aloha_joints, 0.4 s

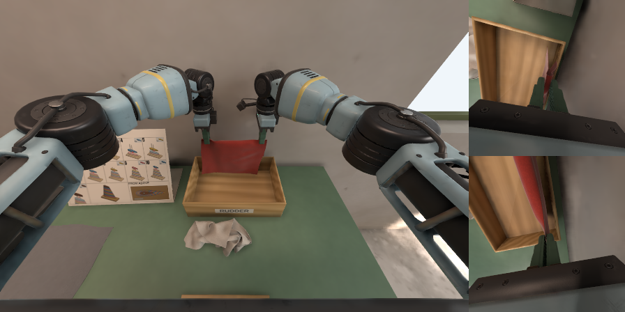R joints 113 6 -93 42 94 -91 -56, 646 -106 217, 0 0 -100, 100 1 0, 3. L joints 116 7 -102 43 -77 87 -54, 644 105 221, 1 0 -100, 100 1 1, 11. Torso joints 463. Base. Head 0 43. Camera 160 0 586, 73 0 -68, 0 -100 0
[2.030, 0.114, -1.780, 0.755, -1.348, 1.519, -0.935, 0.10, 1.965, 0.110, -1.622, 0.726, 1.641, -1.582, -0.969, 0.02, 0.463, 0.000, 0.000, 0.000, -0.001, 0.752]

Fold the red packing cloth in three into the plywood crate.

[2.030, 0.114, -1.780, 0.756, -1.348, 1.519, -0.935, 0.08, 1.966, 0.110, -1.622, 0.727, 1.640, -1.582, -0.969, 0.03, 0.463, 0.000, 0.000, 0.000, -0.001, 0.749]
